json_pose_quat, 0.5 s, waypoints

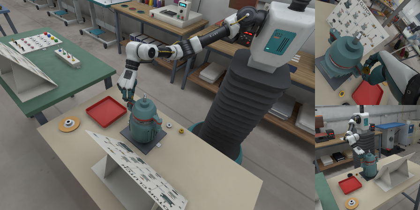R 541 -538 220, 0 0 -100, 98 18 0, 19, tips 16 29 124, 24 63 125, 6 64 125, -10 43 56, -22 41 51. Base. Camera 1012 -185 770, -64 -28 -71, -47 88 8
{"arm": {"position": [0.541, -0.538, 0.220], "rotation": [0.001, 0.641, 0.768, 0.001], "gripper": 0.019, "thumb": [0.016, 0.029, 0.124], "index": [0.024, 0.063, 0.125], "middle": [0.006, 0.064, 0.125], "ring": [-0.010, 0.043, 0.056], "little": [-0.022, 0.041, 0.051]}, "base": [0.000, 0.000, 0.000]}

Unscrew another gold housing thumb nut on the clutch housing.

{"arm": {"position": [0.543, -0.539, 0.220], "rotation": [0.000, 0.657, 0.754, 0.002], "gripper": 0.067, "thumb": [0.016, 0.003, 0.124], "index": [0.024, 0.088, 0.125], "middle": [0.006, 0.089, 0.125], "ring": [-0.010, 0.042, 0.060], "little": [-0.022, 0.040, 0.054]}}
